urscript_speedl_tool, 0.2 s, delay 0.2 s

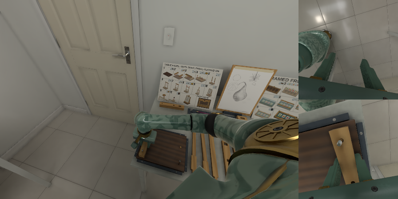R -22 632 328, 0 100 -1, -96 1 28, 29. L -501 395 -68, 1 100 -1, -71 1 70, 54. Base. Head -35 42. Camera 665, 0 67 74, 100 0 0

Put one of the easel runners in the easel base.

speedl(in_tool([0.000, 0.000, 0.000, 0.00, 0.00, 0.00]), a=5) # right
rq_move(139) # right
speedl(in_tool([0.000, 0.000, 0.000, 0.00, 0.00, 0.00]), a=5) # left
rq_move(129) # left
set_base([0.000, 0.000, 0.00])
set_head([0.00, 0.00])
